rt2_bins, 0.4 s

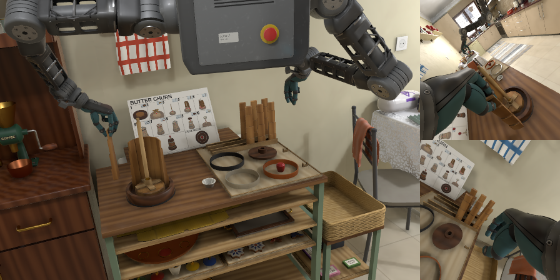R 459 -260 273, 0 0 -100, 98 18 0, 24, tips 15 28 124, 24 66 125, 6 66 126, -10 41 66. L 253 483 279, 3 -12 -99, -11 99 -12, 3, tips 15 -37 124, 24 -53 126, 6 -56 125, -10 -43 56. Base. Camera -1047 126 749, 92 -1 -38, -5 -100 -8

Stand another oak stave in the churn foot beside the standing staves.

0 128 128 128 128 128 128 192 128 128 128 128 128 128 128 128 128 128 128 128 125 100 108 129 127 125 254 128 128 128 128 128 128 128 128 128 128 128 128 128 128 128
